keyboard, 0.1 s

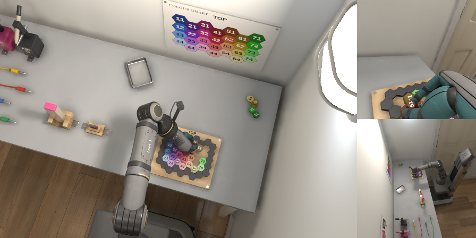R 52 1284 327, 45 86 22, 42 1 -91, 3, tips 14 28 105, 13 49 106, 6 37 55. Base. Camera 2144, 0 95 30, 100 0 0

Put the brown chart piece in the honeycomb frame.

> f3 s1 i3 l1 x2
